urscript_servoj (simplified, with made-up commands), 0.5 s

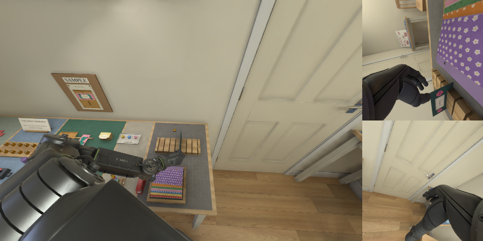R joints 30 115 -8 116 107 -66 23, 404 -401 543, 0 0 -100, 100 0 0, 81, tips 13 -10 103, 18 89 104, 3 90 105, -11 90 102, -24 88 86. L joints 7 65 -64 113 -54 -35 42, 421 263 99, 76 36 -54, -43 90 -2, 14, tips 13 -26 104, 20 -53 105, 5 -52 105, -9 -34 55, -18 -33 50. Torso joints 869. Base. Head 33 46. Camera 119 43 740, 58 38 -72, 54 -84 0
right: servoj([0.5301, 2.0020, -0.1425, 2.0316, 1.8643, -1.1576, 0.3938])
right: rq_move(0)
right: set_thumb([0.013, -0.010, 0.103])
right: set_index([0.018, 0.089, 0.104])
right: set_middle([0.003, 0.090, 0.105])
right: set_ring([-0.011, 0.090, 0.102])
right: set_little([-0.024, 0.088, 0.086])
left: servoj([0.1294, 1.1281, -1.1104, 1.9686, -0.9367, -0.6085, 0.7306])
left: rq_move(210)
left: set_thumb([0.013, -0.026, 0.104])
left: set_index([0.020, -0.053, 0.105])
left: set_middle([0.005, -0.052, 0.105])
left: set_ring([-0.009, -0.034, 0.055])
left: set_little([-0.018, -0.033, 0.050])
set_torso([0.869])
set_base([0.000, 0.000, 0.0000])
set_head([0.5721, 0.8024])

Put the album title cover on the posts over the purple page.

left: servoj([0.1418, 1.0947, -1.0928, 1.9534, -0.8712, -0.6309, 0.7429])
left: set_thumb([0.013, -0.025, 0.104])
left: set_little([-0.018, -0.033, 0.049])
set_base([0.000, 0.000, 0.0001])
